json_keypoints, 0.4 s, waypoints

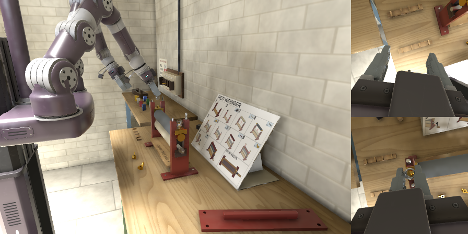R 448 163 279, 51 1 -86, 0 -100 -1, 21. L 329 399 276, 49 -23 -84, -43 -90 0, 72. Base. Camera 184 -898 499, 31 90 -30, 95 -32 -1
{"right": {"points": [387.1, 161.8, 382.4, 448.4, 183.2, 279.5, 448.3, 142.4, 279.1]}, "left": {"points": [269.9, 427.3, 376.4, 309.1, 358.0, 275.7, 348.1, 440.9, 275.4]}, "base": [0.0, 0.0, 0.000]}

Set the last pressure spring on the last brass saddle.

{"right": {"points": [386.8, 160.9, 353.1, 448.2, 180.1, 250.2, 448.2, 144.1, 249.8]}, "left": {"points": [270.1, 427.1, 376.5, 309.3, 357.9, 275.6, 348.3, 440.7, 275.5]}}
